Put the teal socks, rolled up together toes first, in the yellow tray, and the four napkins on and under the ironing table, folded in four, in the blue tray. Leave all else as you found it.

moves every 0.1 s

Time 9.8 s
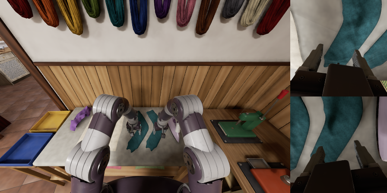C539 R524675360498599513599500517075e532560309 L477674355501600505598500481075e464559308

R490495537505495501495 L522502495502506500495
R492501537505495501500 L527506494502507499500
R494508538506495502496 L533510493502507499496
R495512539506494502500 L536511492502508499500
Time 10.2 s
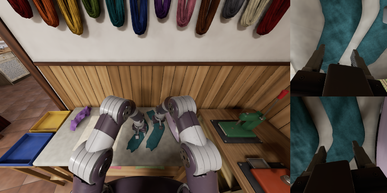C538 R521675377495598519597500524066e532566316 L488676353502600508596500472066e471561307

R495513538506494502495 L536511492502508499495
R494512538507494502500 L536511492503508499500
R494512537507494502495 L536512491502508499495
R495512537507495502500 L536511491502508498500
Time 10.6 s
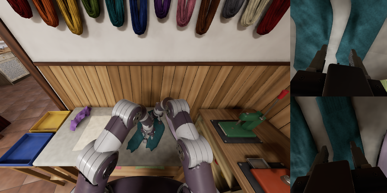C539 R518680395490596527594500533056e531578323 L504681350504599511592500460056e481565306

R496512534506495502500 L533511492502508498500
R497507520504497501500 L520507495
hold
R499500498 L500500497
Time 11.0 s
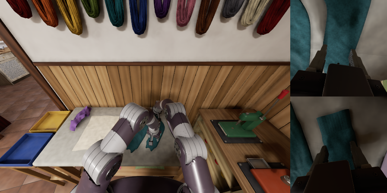C539 R517683405487594531593500538056e531586327 L513684348506599512589500454056e485568305

hold
hold
L499501499
hold
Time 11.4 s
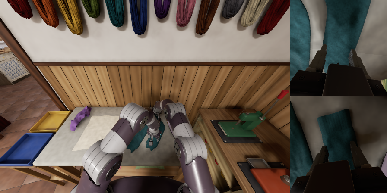C539 R517683405487594531593500538056e531586327 L513684348507599512589500454056e486568305

hold
R500500496 L498501497
hold
hold
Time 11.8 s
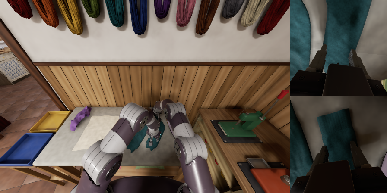C539 R517683405487594531593500538056e532586327 L513684348507599512589499454056e486568305

hold
R498503499 L500503499
R498506500 L500506499
R498507501501499501500 L500507499501500501500
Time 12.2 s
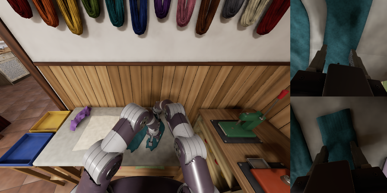C539 R516685405487594531593500538056e531587328 L513685348507599512589500454056e486569306

R498506501 L500506499
R499504499 L500504499
hold
hold
hold
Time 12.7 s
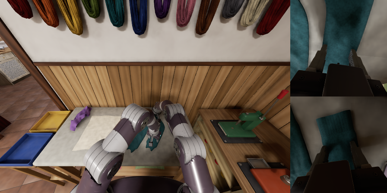C538 R516686406487594532592500538056e531589329 L513687349506599513589500454056e487570306

hold
R499502498 L499502498
L499503498
L500503499
L500503499
